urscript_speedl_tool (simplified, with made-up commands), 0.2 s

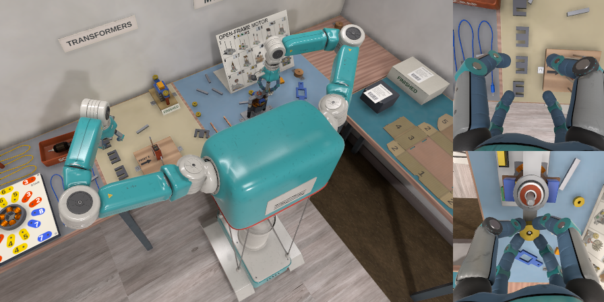R 190 976 954, -1 100 0, 22 0 98, 19, tips 0 -14 122, 15 0 123, 0 18 123, -17 0 123. L -417 898 638, -18 95 26, 23 -22 95, 60, tips 0 37 123, 37 0 123, 0 -37 123, -37 0 123. Base. Camera 1128, 1 84 54, 100 -1 0

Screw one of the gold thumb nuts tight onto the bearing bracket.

right: speedl(in_tool([0.004, 0.000, 0.001, -0.02, 0.01, 2.16]), a=5)
right: rq_move(247)
right: set_thumb([0.000, 0.011, -0.006])
right: set_index([-0.020, 0.005, -0.016])
right: set_middle([0.000, -0.015, -0.016])
right: set_ring([0.017, 0.005, -0.011])
left: speedl(in_tool([0.000, 0.000, 0.000, 0.00, 0.00, 0.00]), a=5)
left: rq_move(133)
left: set_thumb([0.000, 0.000, 0.000])
left: set_index([0.000, 0.000, 0.000])
left: set_middle([0.000, 0.000, 0.000])
left: set_ring([0.000, 0.000, 0.000])
set_base([0.000, 0.000, 0.00])
